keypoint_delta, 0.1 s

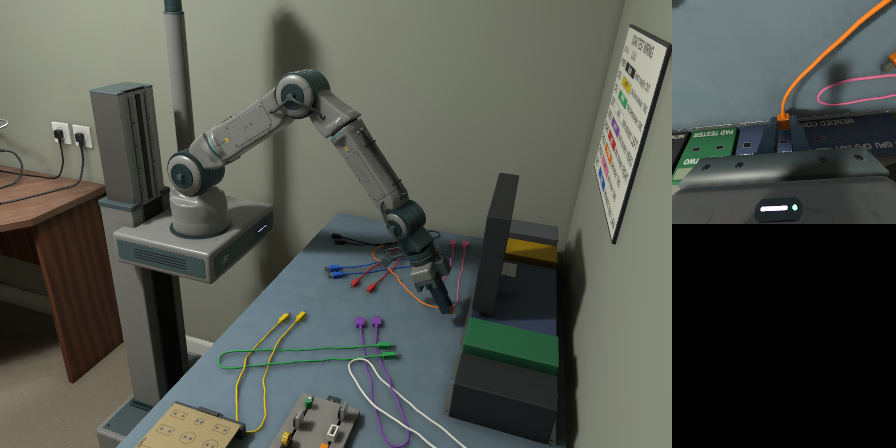R 268 665 997, 47 87 -16, 35 -2 94, 16. Base. Camera 710, 1 43 90, 100 -3 0

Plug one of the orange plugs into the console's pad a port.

R504499498505500514493500485 B500500500
